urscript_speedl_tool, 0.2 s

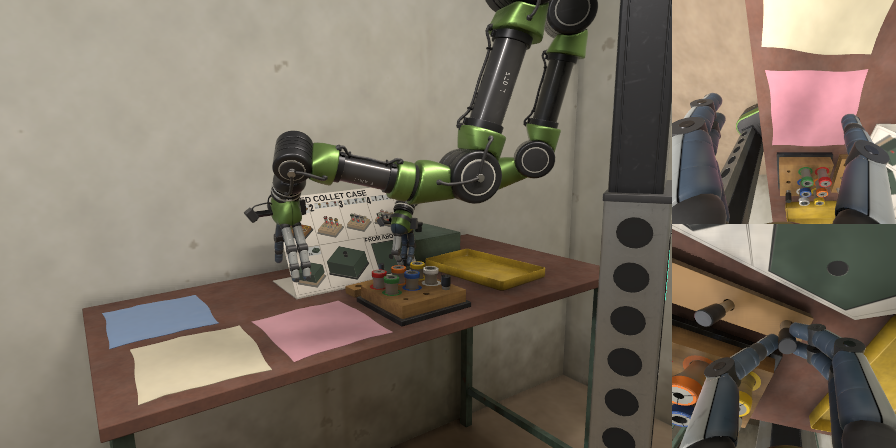R 180 408 1406, 0 100 -1, 54 1 84, 10, tips 0 -13 144, 12 14 146, -12 14 146. L -110 281 980, 0 100 0, -40 0 92, 126, tips 0 75 145, 12 -74 147, -12 -74 147. Base. Camera 474, -1 20 98, 100 4 0

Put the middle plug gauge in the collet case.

speedl(in_tool([0.001, 0.001, -0.006, 0.00, 0.00, 0.00]), a=5) # right
rq_move(255) # right
set_thumb([0.000, 0.000, 0.000]) # right
set_index([0.000, -0.009, -0.001]) # right
set_middle([0.000, 0.000, 0.000]) # right
speedl(in_tool([0.000, 0.000, 0.000, 0.00, 0.00, 0.00]), a=5) # left
rq_move(0) # left
set_thumb([0.000, 0.000, 0.000]) # left
set_index([0.000, 0.000, 0.000]) # left
set_middle([0.000, 0.000, 0.000]) # left
set_base([0.000, 0.000, 0.00])
